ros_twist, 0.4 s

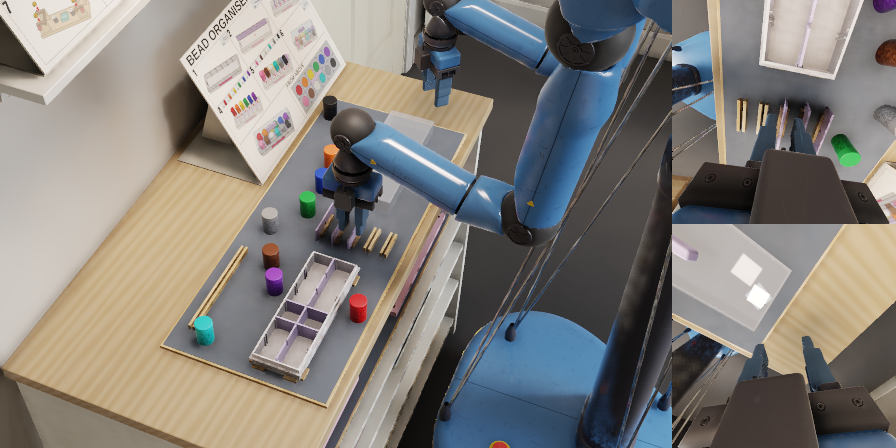R 404 -216 81, 0 0 -100, 70 -71 0, 46. L 423 178 64, 0 0 -100, 100 0 0, 22. Base. Camera -40 1305 1344, 28 -63 -72, -92 -40 -1

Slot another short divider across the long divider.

right_twist: {linear: {x: 0.000, y: 0.000, z: 0.000}, angular: {x: 0.00, y: 0.00, z: 0.00}}
right_gripper: {position: 0.046}
left_twist: {linear: {x: 0.001, y: 0.000, z: -0.056}, angular: {x: 0.00, y: 0.00, z: 0.00}}
left_gripper: {position: 0.022}
cmd_vel: {linear: {x: 0.000, y: 0.000}, angular: {z: 0.000}}
